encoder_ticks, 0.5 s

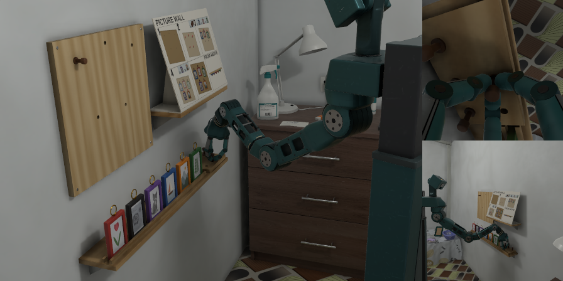R joints 7 50 73 -4 -72 -164, 714 -66 796, 22 8 -97, -92 34 -18, 5, tips 0 -11 152, 11 6 153, -9 5 153. Torso joints 455. Base. Camera -629 1132 1473, 71 -63 -32, -67 -74 -4
2124,2614,2880,2002,1226,179,5,0,-11,152,11,6,153,-9,5,153,455,0,0,2048

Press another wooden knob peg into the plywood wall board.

2120,2599,3003,2008,1141,195,0,0,-1,146,-7,-4,142,7,-3,142,455,0,0,2048
